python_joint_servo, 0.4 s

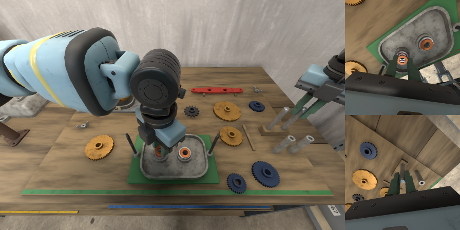R joints 144 67 -99 108 -79 97 -94, 475 -370 116, 0 0 -100, -70 -71 0, 14. L joints 132 19 -91 115 102 -91 51, 386 32 72, -4 5 -100, -71 -70 0, 25. Torso joints 317. Base. Head 0 49. Camera 220 0 395, 66 0 -75, 0 -100 0
right.servo_j([2.505, 1.175, -1.727, 1.890, -1.383, 1.697, -1.646])
right.gripper.move(0.014)
left.servo_j([2.311, 0.328, -1.581, 2.009, 1.780, -1.586, 0.888])
left.gripper.move(0.025)
torso.move(0.317)
base.move(0.000, 0.000, 0.000)
head.move(-0.001, 0.851)

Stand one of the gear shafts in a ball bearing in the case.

right.gripper.move(0.000)
left.servo_j([2.292, 0.330, -1.596, 2.015, 1.756, -1.575, 0.891])
left.gripper.move(0.000)
